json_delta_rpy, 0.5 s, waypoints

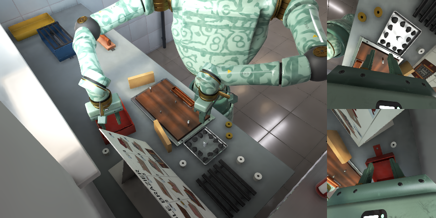R 539 -315 152, 1 0 -100, 64 -77 1, 47. L 401 11 113, 0 0 -100, 94 -34 0, 38. Base. Camera 943 29 828, -59 -20 -78, -26 96 -5

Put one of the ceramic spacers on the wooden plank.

{"right": {"position": {"x": 45.9, "y": -41.7, "z": -106.4}, "rotation": {"roll": 3.5, "pitch": -4.4, "yaw": -0.6}, "grip": 0.40}, "left": {"position": {"x": 0.2, "y": 0.1, "z": -0.1}}}
